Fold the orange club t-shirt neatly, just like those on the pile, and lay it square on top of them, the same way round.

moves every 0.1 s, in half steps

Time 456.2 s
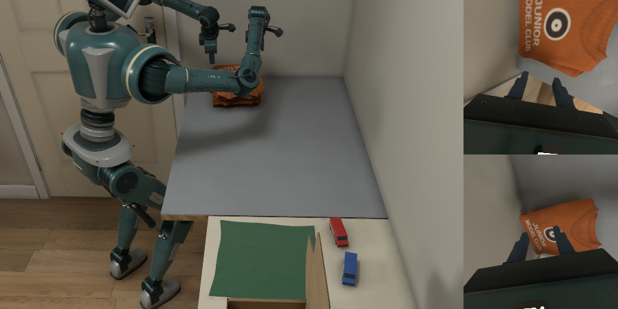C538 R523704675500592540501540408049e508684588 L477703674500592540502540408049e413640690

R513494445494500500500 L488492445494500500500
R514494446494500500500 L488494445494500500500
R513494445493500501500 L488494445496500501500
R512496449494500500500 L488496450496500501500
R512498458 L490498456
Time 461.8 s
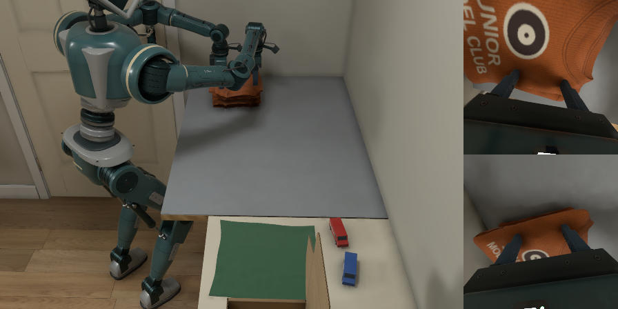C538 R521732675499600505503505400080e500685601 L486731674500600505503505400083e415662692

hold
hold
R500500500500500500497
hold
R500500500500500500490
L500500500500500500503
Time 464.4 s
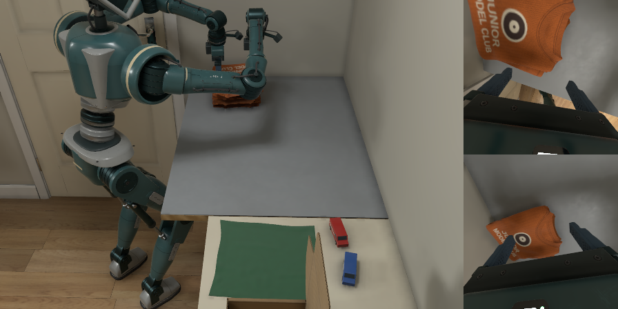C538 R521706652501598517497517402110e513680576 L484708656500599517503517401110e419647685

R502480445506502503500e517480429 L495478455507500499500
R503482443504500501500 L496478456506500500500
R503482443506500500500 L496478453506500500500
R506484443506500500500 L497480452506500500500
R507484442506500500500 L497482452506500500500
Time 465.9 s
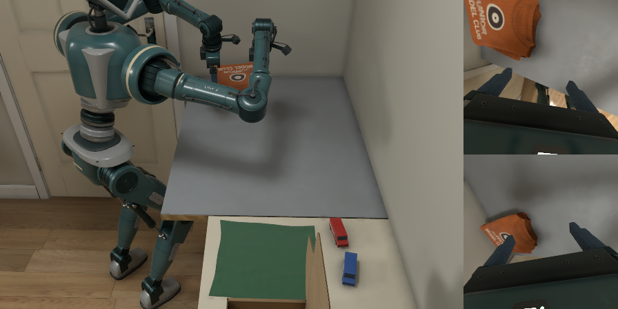C538 R525698618501596528496528404110e513675535 L482698627501596528504528404110e428639664

hold
hold
hold
hold
hold
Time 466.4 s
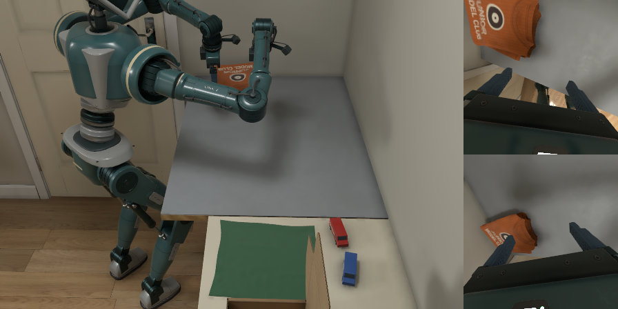C538 R525698618501596528496528404110e513675535 L482698627501596528504528404110e428639664

done
